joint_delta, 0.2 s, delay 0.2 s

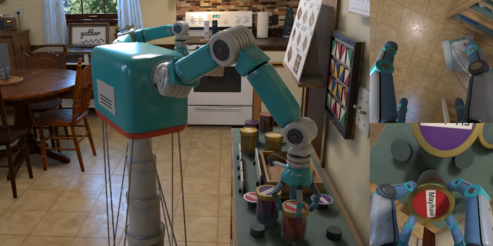R joints -14 124 -61 85 -15 40 148, 124 -750 105, 0 0 -100, 82 -57 0, 66, tips 0 -39 123, 39 0 123, 0 40 122, -40 0 122. L joints 64 79 -44 117 -80 101 -5, 389 342 256, 0 0 -100, 53 -85 0, 126, tips 0 73 123, 73 0 123, 0 -73 123, -73 0 123. Torso joints 514. Base. Camera -612 -1466 687, 46 83 -32, 87 -50 -2

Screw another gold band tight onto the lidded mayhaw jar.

R500500501500500499501511t500493500i507500500m500507500r493500500 B500500500
